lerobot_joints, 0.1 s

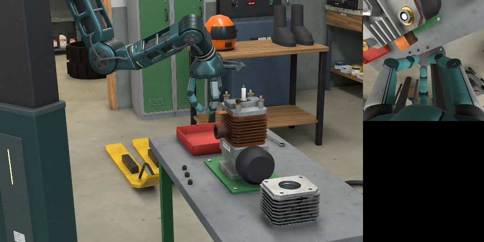R joints 77 15 100 41 -99 122, 241 -362 235, 4 4 -100, -100 9 -3, 22, tips 0 -20 152, 17 10 152, -17 10 153. Torso joints 828. Base. Camera -1030 -1163 664, 78 55 -30, 57 -82 -3
{"j1.pos": 77.3, "j2.pos": 15.2, "j3.pos": 100.1, "j4.pos": 41.1, "j5.pos": -99.5, "j6.pos": 121.6, "grip.pos": 15, "thumb_x.pos": 0.0, "thumb_y.pos": -19.7, "thumb_z.pos": 152.3, "index_x.pos": 16.6, "index_y.pos": 9.6, "index_z.pos": 152.4, "middle_x.pos": -16.6, "middle_y.pos": 9.6, "middle_z.pos": 152.6, "t1.pos": 828.2, "forward.pos": 0.0, "left.pos": 0.0, "turn_left.pos": 0.0}

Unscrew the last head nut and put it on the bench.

{"j1.pos": 74.2, "j2.pos": 21.6, "j3.pos": 98.2, "j4.pos": 39.6, "j5.pos": -100.3, "j6.pos": 126.9, "grip.pos": 15, "thumb_x.pos": 0.0, "thumb_y.pos": -19.8, "thumb_z.pos": 152.3, "index_x.pos": 17.1, "index_y.pos": 9.4, "index_z.pos": 152.5, "middle_x.pos": -17.1, "middle_y.pos": 9.5, "middle_z.pos": 152.7, "t1.pos": 828.2, "forward.pos": 0.0, "left.pos": 0.0, "turn_left.pos": 0.0}
